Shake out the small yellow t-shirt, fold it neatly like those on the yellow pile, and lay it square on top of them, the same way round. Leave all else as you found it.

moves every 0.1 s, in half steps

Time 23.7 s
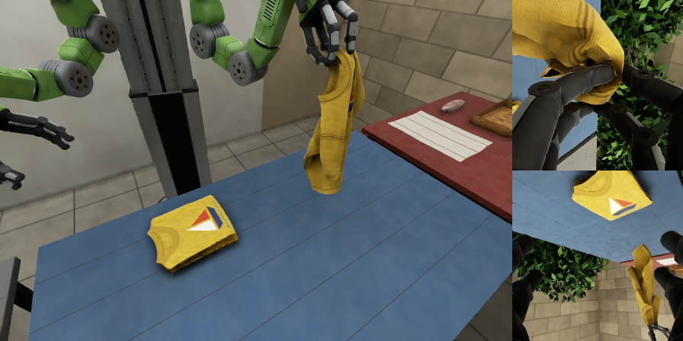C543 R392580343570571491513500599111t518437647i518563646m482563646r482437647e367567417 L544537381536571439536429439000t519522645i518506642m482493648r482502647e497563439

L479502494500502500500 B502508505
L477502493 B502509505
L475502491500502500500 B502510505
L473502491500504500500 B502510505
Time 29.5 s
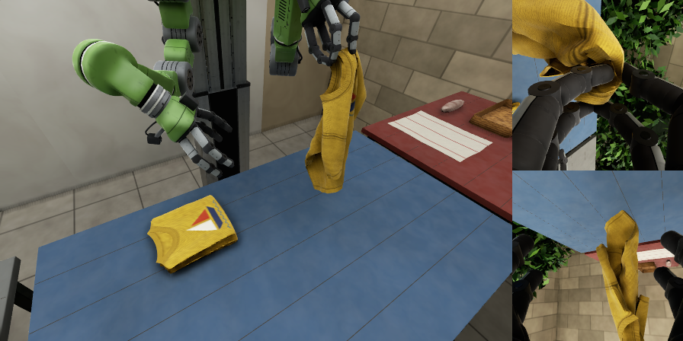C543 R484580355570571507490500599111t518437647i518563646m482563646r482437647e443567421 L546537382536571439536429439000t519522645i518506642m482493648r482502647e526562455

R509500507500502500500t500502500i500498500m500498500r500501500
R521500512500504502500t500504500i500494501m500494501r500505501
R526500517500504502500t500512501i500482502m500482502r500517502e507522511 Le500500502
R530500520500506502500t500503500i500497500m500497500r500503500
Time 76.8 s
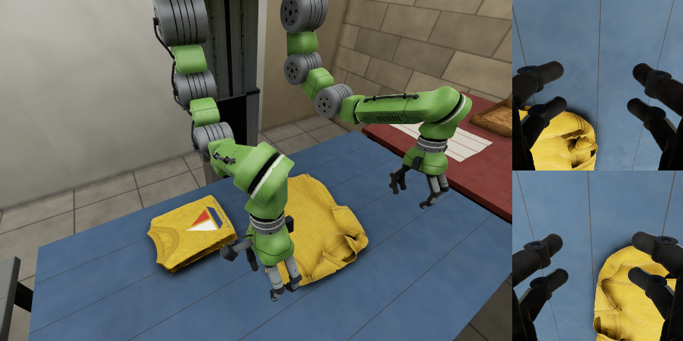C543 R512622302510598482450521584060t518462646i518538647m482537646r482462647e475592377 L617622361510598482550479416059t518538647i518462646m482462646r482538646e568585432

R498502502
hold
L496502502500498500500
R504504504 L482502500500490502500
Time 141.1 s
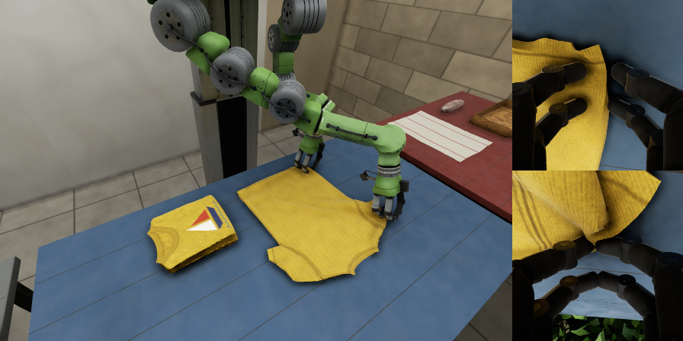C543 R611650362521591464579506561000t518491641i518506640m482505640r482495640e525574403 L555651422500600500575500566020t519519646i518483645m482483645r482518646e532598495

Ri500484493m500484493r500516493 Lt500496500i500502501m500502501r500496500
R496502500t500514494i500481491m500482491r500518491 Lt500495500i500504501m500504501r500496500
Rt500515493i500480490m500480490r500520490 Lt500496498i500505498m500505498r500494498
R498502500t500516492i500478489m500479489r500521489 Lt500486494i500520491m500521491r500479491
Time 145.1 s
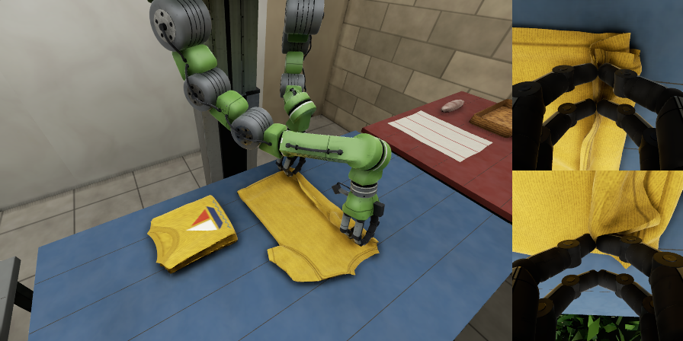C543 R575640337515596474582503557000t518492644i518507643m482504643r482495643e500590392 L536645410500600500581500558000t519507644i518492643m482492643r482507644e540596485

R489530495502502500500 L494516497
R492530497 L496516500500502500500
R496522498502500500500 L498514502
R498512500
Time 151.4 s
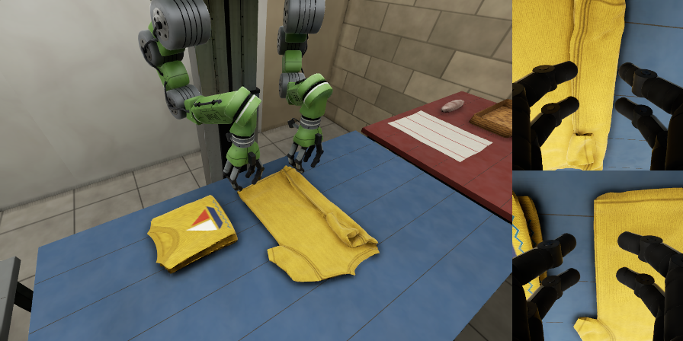C543 R495630380500600500582500557036t518474646i518526647m482526647r482474647e443590432 L546630402504600494582500557035t519525647i518475647m482475647r482525647e539592478

hold
hold
R500504500
hold
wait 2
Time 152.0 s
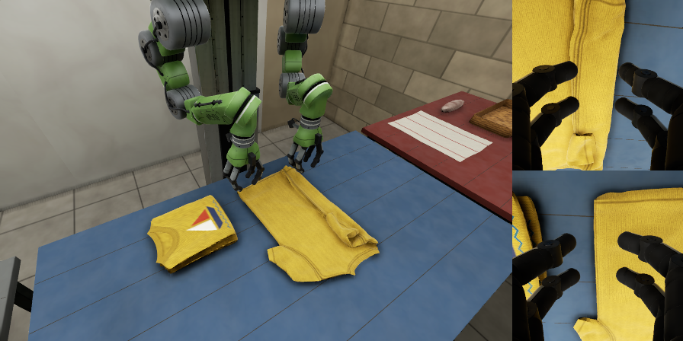C543 R495630380500600500582500557036t518474646i518526647m482526647r482474647e443590432 L546630402504600494582500557035t519525647i518475647m482475647r482525647e539592478

L501500472498500500500
R498506502 L505498442496500498500
R496508502 L504498426494500497500
R496508500 L501498422494500497500
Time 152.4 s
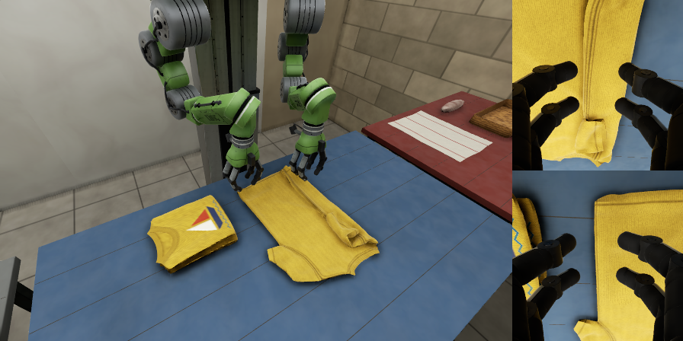C543 R494631380500600500582500557036t518474646i518526647m482526647r482474647e443590432 L547629389505600492582501557035t519525647i518475647m482475647r482525647e540593469

R496508502500502500500 L499498419492500497500
R496510502 L500498415493500495500
R496510502 L496500413493500495500
R496510502 L494500411492500497500
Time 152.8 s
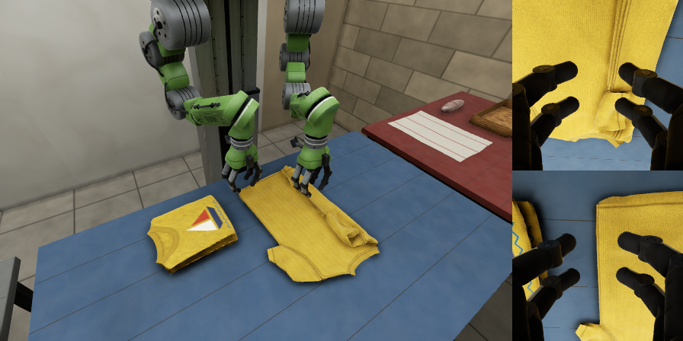C543 R493632380500600500583500556036t518474646i518526647m482526647r482474647e442591433 L546629371508599488582500557035t519525647i518474647m482475647r482525647e540592453

R496514502 L492500411490500497500
R496514502 L488500412491502495500
R496514502 L486500416491502495500
R496516504500502500500 L483502418491500495500
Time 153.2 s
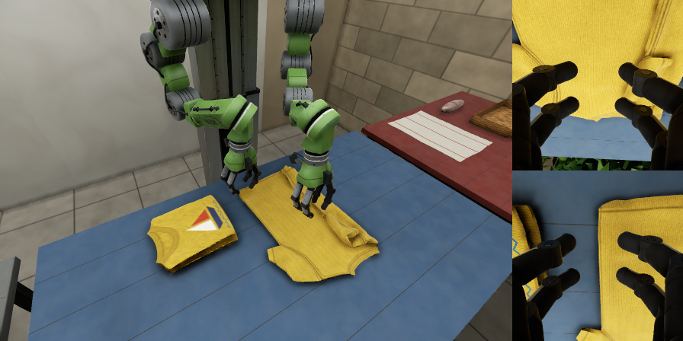C543 R492635380500600500583500556036t518474646i518526647m482526647r482474647e442593434 L544628352511598483583501556035t519525647i518474647m482475647r482525647e539591438

R498516502 L477504419490500497500
R500516502 L473506418492500497500
R500516502 L465510417492500497500
R500518500 L457518417492500497500
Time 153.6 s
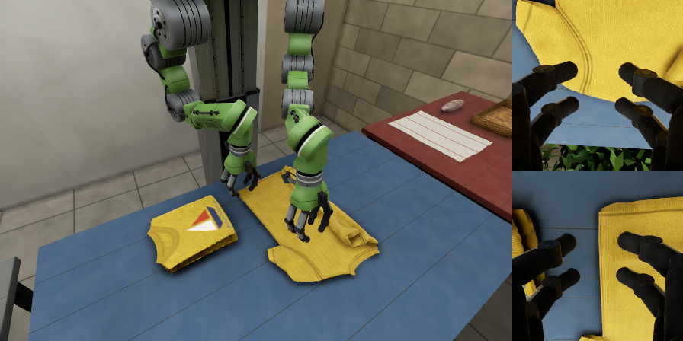C543 R492638380500600500583500555036t518474646i518526647m482526647r482474647e441594435 L538630334514597479582501557035t519525647i518474647m482474647r482525647e536586424

R500520500 L453524420
R500520502 L452528426494500497500
R500520502 L459530437492500497500
R500522502 L465532452
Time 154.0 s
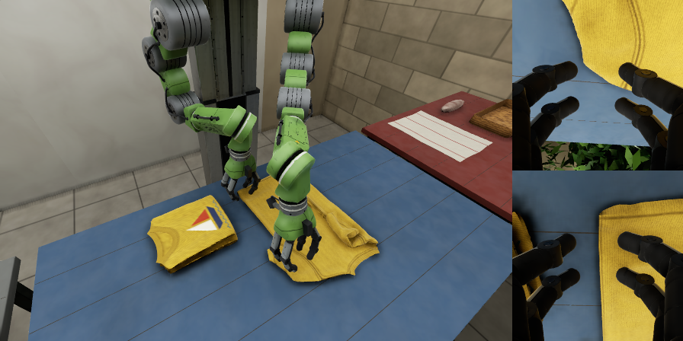C543 R492643380500600500583500555036t518474646i518526647m482526647r482474647e441596435 L529636318516596476582501557035t519525647i518474647m482474647r482525647e531580411

R500522502 L477532469494502499500
R500520502 L488532484
R500520502 L494534497e498514500
R500522502e498502504 L498532502e500516502
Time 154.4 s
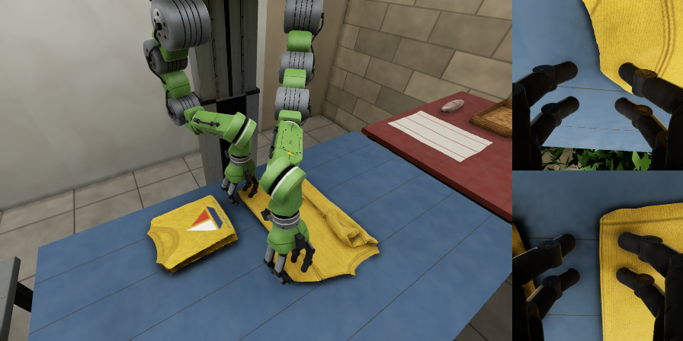C543 R492647380500600500583500555036t518474646i518526647m482526647r482474647e440598435 L526642315516595474583502556035t519525647i518474647m482474647r482525647e529579407

R502520502e498500502 L500532502e500508502
R500520502e498498502 L500528500498500500500e500506502
R500518502e498506502 L500528502e500506502
R500516502 L500524502
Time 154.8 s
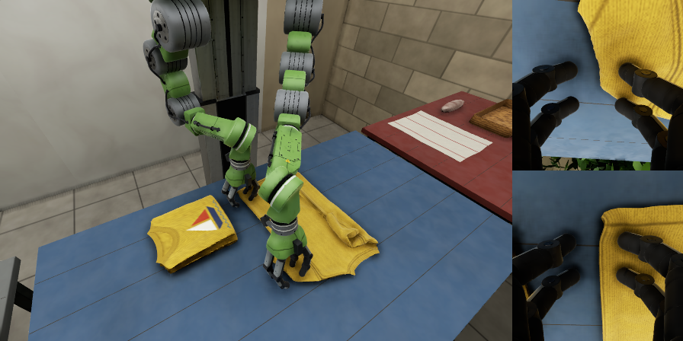C543 R492651380500600500583500555035t518474646i518525647m482525646r482474647e440599436 L526648315516595474583502556035t519525647i518474647m482474647r482525647e529580407

R500510502 L500516502
hold
Ri500502500 Lt500501500
Rm500502501
Rt500502500i500499501m500499501r500503500 L502506502t500498500i500503500m500503500r500498500
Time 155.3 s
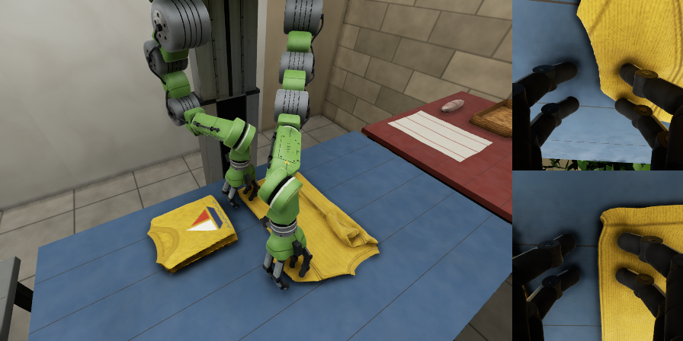C543 R492651381501600500583499555035t518474646i518525646m482525646r482474647e440599436 L526649315516595473583502556035t518526646i518475647m482475647r482525647e529580407

R500508502t500503500i500496500m500496500r500505499 Lt500495499i500508498m500508498r500491498
R502508502t500509498i500487497m500487497r500514496 L504506504t500488497i500518494m500518494r500481494
R504508502t500503500i500497500m500497500r500503500 L506506505t500479492i500530487m500530487r500469486
R504508502t500504499i500495499m500495499r500505499 L506504503t500474488i500534481m500535481r500466480
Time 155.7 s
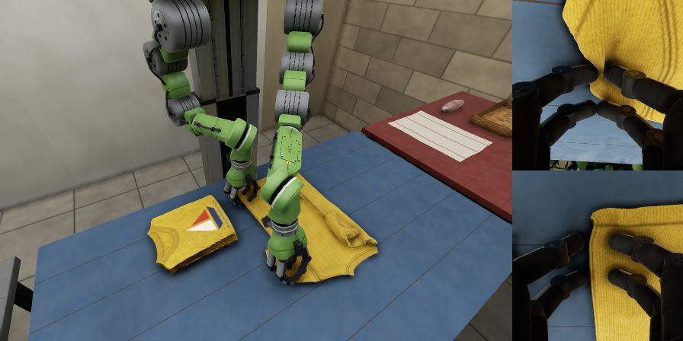C543 R493651381500600500583500555021t518480646i518517644m482517645r482483645e440599436 L527649316516595474583502556000t518511642i518495640m482494640r482505640e529581408

R504506504t500512496i500484495m500484495r500516495 L504502502t500480491i500525487m500525486r500475486
R504506504t500503501i500500502m500500502r500502501 L504500504t500484493i500520490m500521489r500479489
R504504504t500500502i500502503m500501503r500498503 L506502505r500479490
R504502504t500500501i500499501m500499501r500501501 L506502505t500481491i500524486m500525486r500476486
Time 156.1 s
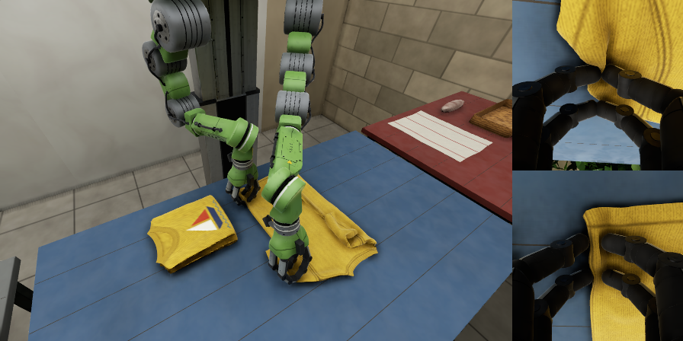C543 R494651381500600500583500555011t518485646i518511644m482511645r482487646e440599435 L528649316516595474583502556000t518510643i518495641m482495641r482505642e530582408

R506506505t500514494i500481492m500481492r500521490 L506500503t500480490i500526485m500527484r500473484
R506506505t500525487i500468481m500468481r500535479 L504500502
Ri500473483 L502502502i500526485m500526484r500474484
Rt500517491i500477487m500474485r500528484 Lt500482491i500523487m500524486r500476486
Rt500519490i500474484m500472483r500531482 Lt500479489i500526484m500527483r500474483
Rt500522488i500470481m500468480r500534478 Lt500477488i500529482m500530481r500471481
Rt500523487i500470480m500467479r500535477 Lt500477487i500530481m500530480r500470480
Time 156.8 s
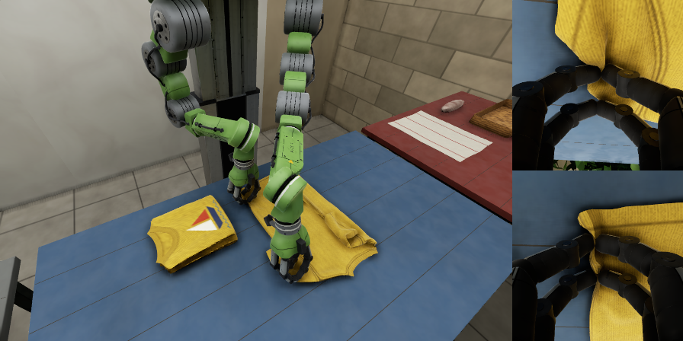C543 R495651382500600500583500555000t519491644i518505643m482507643r482492644e440600435 L528649316516595474583502556000t518509644i518495642m482495643r482504642e530582409

Ri500469479m500467478 Lt500476486i500530480m500531479
Li500531480r500469479
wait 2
R502494502 L502492502
R502486504 L504480502
R504480504 L506472505502500502500
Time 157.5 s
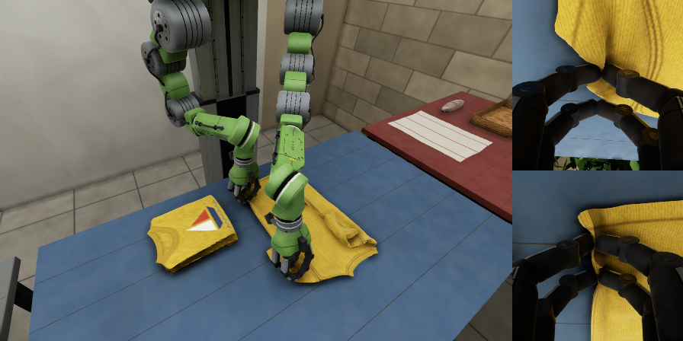C543 R495649382500600500583500555000t519491644i518505643m482507643r482492644e440599434 L529646317516595474583502556000t518510644i518495642m482495643r482504642e530582409

R507478505 L509470507
R511476509 L515468510502500500500
R515476510 L519468514502500500500
R519476512 L524468517e513508512
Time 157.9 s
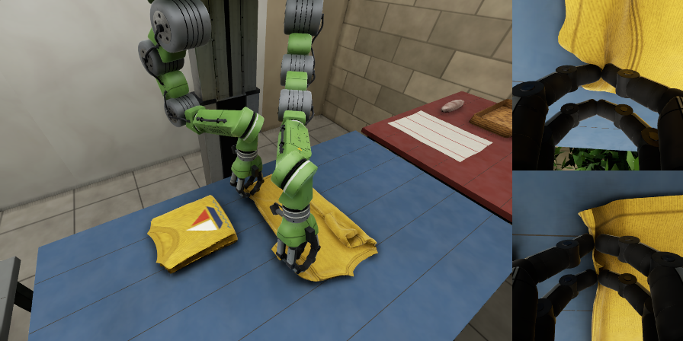C543 R498644384500600500583500555000t519491644i518505643m482507643r482492644e440598433 L532639319515596475583502556000t518510644i518495642m482495643r482504642e532581411

R522476515 L530472520502500500500e515508514
R526478519 L536472522504500502500e517506514
R530482522 L539474527
R534484522 L545482529
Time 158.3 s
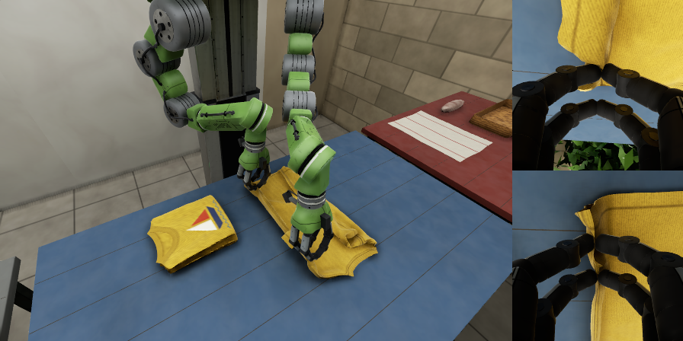C543 R503639387500600500583500555000t519491644i518505643m482507643r482492644e442596429 L539634323514596476583502556000t518510644i518495642m482495643r482504642e536584414

R535486524 L547486532504500500500
R535492526 L550490534
R537496526 L550496534
R537502526 L548506534502500502500
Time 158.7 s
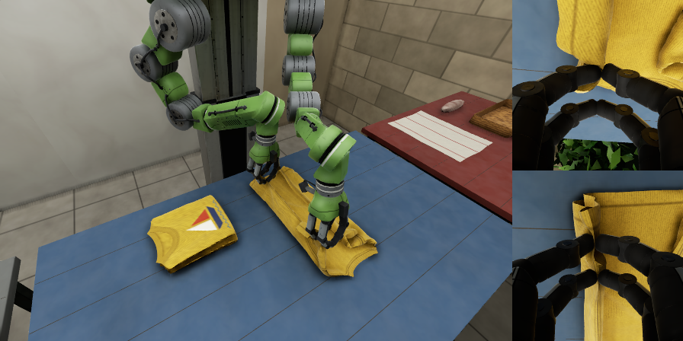C543 R511637392500600500583500555000t519491644i518505643m482507643r482492644e445596425 L550631330513597477583502556000t518510644i518495642m482495643r482504642e540586420

R537506524 L549510532504500502500
R533512524 L545516529
R530514522r500535476 L541520527
R526518519 L537526524502500500500
